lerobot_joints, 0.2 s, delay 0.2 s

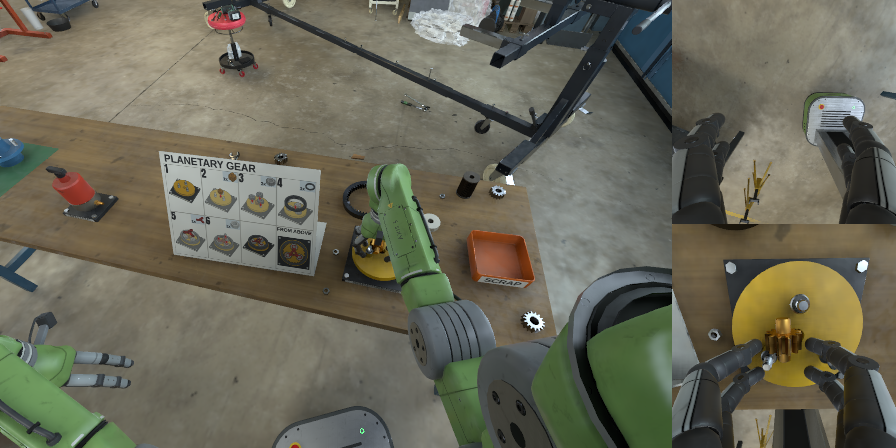R joints 3 -19 87 30 138 121 -109, 502 -221 73, 0 0 -100, -43 -90 0, 47, tips 18 -31 146, 18 32 147, -18 32 147, -18 -32 146. L joints 44 -39 82 73 67 -156 113, 316 426 127, 0 0 -100, 0 -100 0, 126, tips 18 74 147, 18 -74 147, -18 -74 147, -18 74 147. Torso joints 782. Base. Head -13 53. Camera 105 -16 761, 59 -14 -80, -23 -97 0
{"right_j1.pos": 3.3, "right_j2.pos": -19.3, "right_j3.pos": 87.0, "right_j4.pos": 30.1, "right_j5.pos": 138.5, "right_j6.pos": 121.0, "right_j7.pos": -109.2, "right_grip.pos": 37, "right_thumb_x.pos": 18.5, "right_thumb_y.pos": -31.5, "right_thumb_z.pos": 146.4, "right_index_x.pos": 18.4, "right_index_y.pos": 31.5, "right_index_z.pos": 146.6, "right_middle_x.pos": -18.4, "right_middle_y.pos": 31.6, "right_middle_z.pos": 146.5, "right_ring_x.pos": -18.4, "right_ring_y.pos": -31.7, "right_ring_z.pos": 146.4, "left_j1.pos": 44.2, "left_j2.pos": -38.6, "left_j3.pos": 81.6, "left_j4.pos": 72.8, "left_j5.pos": 67.0, "left_j6.pos": -156.1, "left_j7.pos": 112.8, "left_grip.pos": 100, "left_thumb_x.pos": 18.4, "left_thumb_y.pos": 74.0, "left_thumb_z.pos": 146.6, "left_index_x.pos": 18.4, "left_index_y.pos": -74.1, "left_index_z.pos": 146.5, "left_middle_x.pos": -18.4, "left_middle_y.pos": -74.1, "left_middle_z.pos": 146.5, "left_ring_x.pos": -18.4, "left_ring_y.pos": 74.1, "left_ring_z.pos": 146.5, "t1.pos": 782.3, "forward.pos": 0.0, "left.pos": 0.0, "turn_left.pos": 0.0, "pan.pos": -13.2, "tilt.pos": 52.7}

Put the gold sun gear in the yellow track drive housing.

{"right_j1.pos": 3.3, "right_j2.pos": -19.1, "right_j3.pos": 86.3, "right_j4.pos": 30.3, "right_j5.pos": 139.0, "right_j6.pos": 120.2, "right_j7.pos": -108.9, "right_grip.pos": 37, "right_thumb_x.pos": 18.5, "right_thumb_y.pos": -31.3, "right_thumb_z.pos": 146.4, "right_index_x.pos": 18.4, "right_index_y.pos": 31.6, "right_index_z.pos": 146.6, "right_middle_x.pos": -18.4, "right_middle_y.pos": 31.7, "right_middle_z.pos": 146.4, "right_ring_x.pos": -18.4, "right_ring_y.pos": -31.8, "right_ring_z.pos": 146.4, "left_j1.pos": 44.2, "left_j2.pos": -38.6, "left_j3.pos": 81.6, "left_j4.pos": 72.7, "left_j5.pos": 67.0, "left_j6.pos": -156.1, "left_j7.pos": 112.8, "left_grip.pos": 100, "left_thumb_x.pos": 18.4, "left_thumb_y.pos": 74.0, "left_thumb_z.pos": 146.6, "left_index_x.pos": 18.4, "left_index_y.pos": -74.1, "left_index_z.pos": 146.5, "left_middle_x.pos": -18.4, "left_middle_y.pos": -74.1, "left_middle_z.pos": 146.5, "left_ring_x.pos": -18.4, "left_ring_y.pos": 74.1, "left_ring_z.pos": 146.5, "t1.pos": 782.2, "forward.pos": 0.0, "left.pos": 0.0, "turn_left.pos": 0.0, "pan.pos": -13.2, "tilt.pos": 52.7}
